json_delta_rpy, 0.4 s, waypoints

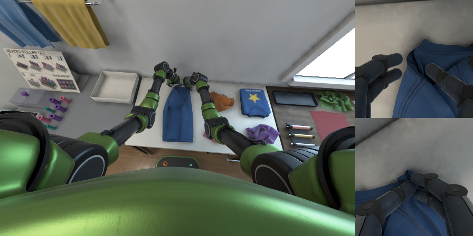R 726 -52 806, 31 -1 -95, -39 -91 -12, 0, tips 0 -5 145, 12 5 148, -12 5 145. L 719 59 834, 30 1 -95, -17 -98 -7, 31, tips 0 24 145, 12 -23 146, -12 -23 147. Base. Head 3 66. Camera 95 3 1600, 40 2 -91, 5 -100 0

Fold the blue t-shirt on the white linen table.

{"right": {"position": {"x": 0.0, "y": 0.0, "z": -0.1}, "thumb": {"thumb_x": 0.0, "thumb_y": 23.8, "thumb_z": -14.4}, "index": {"index_x": 0.0, "index_y": -22.4, "index_z": -12.2}, "middle": {"middle_x": 0.0, "middle_y": -16.3, "middle_z": -8.5}}, "left": {"position": {"x": -59.0, "y": 21.3, "z": 24.8}, "rotation": {"roll": 8.4, "pitch": 2.9, "yaw": 6.5}, "thumb": {"thumb_x": 0.0, "thumb_y": 0.1, "thumb_z": 0.0}, "index": {"index_x": 0.0, "index_y": 0.1, "index_z": 0.2}, "middle": {"middle_x": 0.0, "middle_y": -0.1, "middle_z": -0.1}}, "base": {"forward": 0.1, "left": 0.1, "turn_left": 0.0}}
